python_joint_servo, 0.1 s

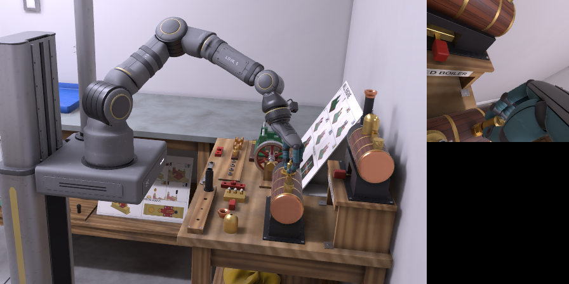R joints -59 51 -72 100 27 40 42, 542 -33 166, -1 1 -100, 57 -82 -1, 6, tips 12 29 104, 21 46 105, 6 48 105. Torso joints 583. Base. Camera 505 -1173 636, -13 93 -34, 99 15 4
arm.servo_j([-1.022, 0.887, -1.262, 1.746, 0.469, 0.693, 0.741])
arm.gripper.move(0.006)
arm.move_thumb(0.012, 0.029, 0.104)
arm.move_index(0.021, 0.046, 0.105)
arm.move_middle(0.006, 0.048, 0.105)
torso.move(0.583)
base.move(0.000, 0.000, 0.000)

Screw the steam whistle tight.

arm.servo_j([-0.912, 1.155, -1.347, 1.417, 0.500, 1.203, 1.305])
arm.gripper.move(0.000)
arm.move_thumb(0.014, 0.047, 0.098)
arm.move_index(0.018, 0.038, 0.102)
arm.move_middle(0.005, 0.039, 0.101)
